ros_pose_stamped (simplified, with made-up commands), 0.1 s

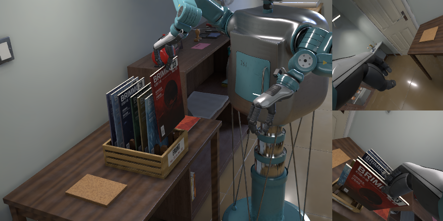R 483 -77 401, -7 -5 -100, 51 -86 0, 0, tips 16 40 123, 21 55 125, 5 55 125. L 437 382 313, 17 0 -99, -99 0 -17, 25, tips 15 -27 124, 22 -67 125, 4 -67 125. Base. Camera 1153 1123 842, -44 -80 -41, -86 51 -6
right_pose: {position: {x: 0.4832, y: -0.0766, z: 0.4006}, orientation: {x: 0.963, y: 0.267, z: -0.039, w: 0.013}}
right_gripper: {position: 0.0000}
right_thumb: {thumb_x: 0.0156, thumb_y: 0.0401, thumb_z: 0.1232}
right_index: {index_x: 0.0212, index_y: 0.0545, index_z: 0.1246}
right_middle: {middle_x: 0.0046, middle_y: 0.0547, middle_z: 0.1247}
left_pose: {position: {x: 0.4368, y: 0.3820, z: 0.3128}, orientation: {x: -0.704, y: 0.705, z: -0.060, w: 0.060}}
left_gripper: {position: 0.0248}
left_thumb: {thumb_x: 0.0150, thumb_y: -0.0271, thumb_z: 0.1243}
left_index: {index_x: 0.0216, index_y: -0.0669, index_z: 0.1252}
left_middle: {middle_x: 0.0040, middle_y: -0.0668, middle_z: 0.1252}
base: {forward: 0.0000, left: 0.0000, turn_left: 0.000}

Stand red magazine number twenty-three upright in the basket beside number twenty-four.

right_pose: {position: {x: 0.5031, y: -0.0627, z: 0.4006}, orientation: {x: 0.963, y: 0.268, z: -0.035, w: 0.013}}
right_thumb: {thumb_x: 0.0172, thumb_y: 0.0538, thumb_z: 0.1181}
right_index: {index_x: 0.0204, index_y: 0.0457, index_z: 0.1212}
right_middle: {middle_x: 0.0049, middle_y: 0.0495, middle_z: 0.1222}
left_pose: {position: {x: 0.4365, y: 0.3819, z: 0.3129}, orientation: {x: -0.704, y: 0.705, z: -0.060, w: 0.060}}
left_gripper: {position: 0.0246}
left_thumb: {thumb_x: 0.0147, thumb_y: -0.0277, thumb_z: 0.1243}
left_index: {index_x: 0.0216, index_y: -0.0670, index_z: 0.1251}
left_middle: {middle_x: 0.0040, middle_y: -0.0665, middle_z: 0.1253}
base: {forward: 0.0000, left: 0.0001, turn_left: 0.000}
